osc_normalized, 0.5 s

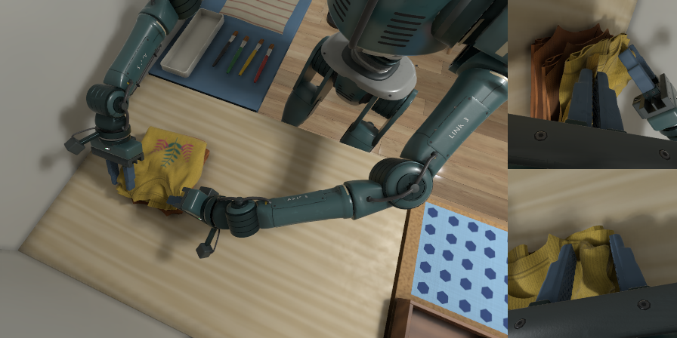R 691 -235 71, 50 30 -81, 34 -93 -13, 36. L 637 -98 79, 34 -79 -51, 20 -46 86, 3. Base. Camera 631 146 684, -29 -25 -93, -68 74 1

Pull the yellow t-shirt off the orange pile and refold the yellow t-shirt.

[-0.018, 0.034, 0.008, 0.000, 0.000, 0.000, 0.57, 0.000, 0.000, 0.000, 0.000, 0.000, 0.000, 1.00, 0.000, 0.000, 0.000]
